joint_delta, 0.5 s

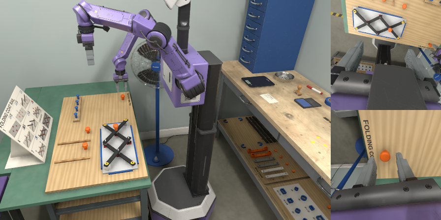R joints 159 54 -12 128 88 49 -73, 358 -369 108, 0 1 -100, 100 10 0, 44. L joints 152 -2 32 56 29 -122 70, 520 75 529, 0 0 -100, 0 -100 0, 94. Torso joints 821. Base. Camera 474 1289 1001, -21 -81 -54, -97 24 2

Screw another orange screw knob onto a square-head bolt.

R451516492473468465371500 B500500500
